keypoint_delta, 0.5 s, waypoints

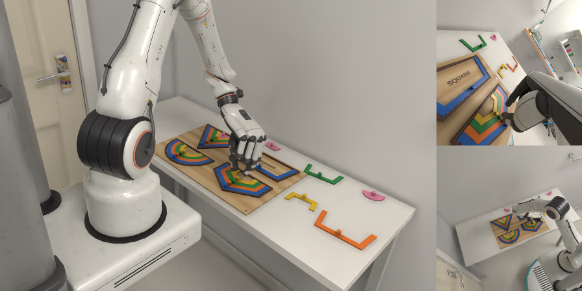R 90 625 935, -16 96 -23, 77 -2 -63, 5, tips 21 47 176, 22 86 178, 9 61 104, -14 57 93, -30 55 84. Base. Camera 690, 2 51 86, 100 -3 0

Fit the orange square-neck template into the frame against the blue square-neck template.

R532444451538506495541506524t500500500i500500500m500500501r500500500l500500500
